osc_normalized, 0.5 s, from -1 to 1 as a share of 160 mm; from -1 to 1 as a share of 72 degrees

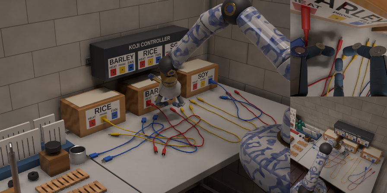R 660 -16 849, 38 -41 -83, -37 -89 28, 20, tips 0 -18 132, 16 9 133, -15 9 132. Base. Camera -500 1107 1548, 70 -60 -38, -65 -76 -1

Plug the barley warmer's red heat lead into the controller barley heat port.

[-0.005, -0.078, -0.101, 0.005, 0.004, -0.029, 0.72, 0.000, 0.000, 0.000, 0.000, 0.000, 0.000, 0.000, 0.000, 0.000, 0.000, 0.000, 0.000]
